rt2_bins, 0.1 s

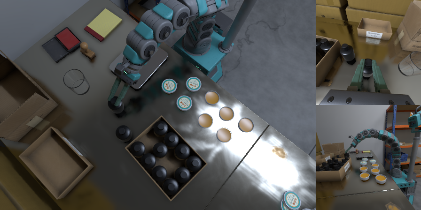R 707 51 897, 76 6 -65, 8 -100 0, 22. Camera 793 341 1653, -23 -20 -95, -67 74 1

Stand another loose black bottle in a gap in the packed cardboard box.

0 128 130 141 128 128 128 255
